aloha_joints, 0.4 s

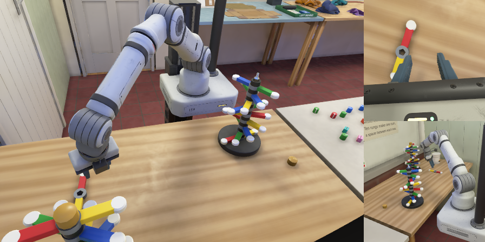R joints 40 49 66 -17 75 -53, 510 -458 983, -31 -10 -95, -32 95 0, 47. Torso joints 520. Base. Camera 983 -379 1522, -73 26 -63, 30 95 5
[0.699, 0.863, 1.159, -0.288, 1.311, -0.920, 0.42, 0.520, 0.000, 0.000, 0.000]

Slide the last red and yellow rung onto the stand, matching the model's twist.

[0.749, 1.073, 0.861, -0.333, 1.417, -0.962, 0.42, 0.520, 0.000, 0.000, 0.000]
